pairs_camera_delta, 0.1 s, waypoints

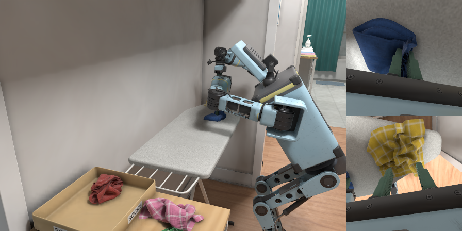R 326 -237 1988, 1 95 32, 38 -30 87, 49. L 281 -12 1761, -18 97 15, 68 1 73, 12. Base. Camera 1466, -1 -95 -33

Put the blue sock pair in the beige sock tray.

R: position x=+0 y=+1 z=+0 rotation rx=+0.1 ry=+0.0 rz=+0.0 | L: position x=-5 y=+4 z=-4 rotation rx=-0.1 ry=+0.4 rz=+0.0 grip=-7 | base forward=+0 left=-1 turn_left=+0.0
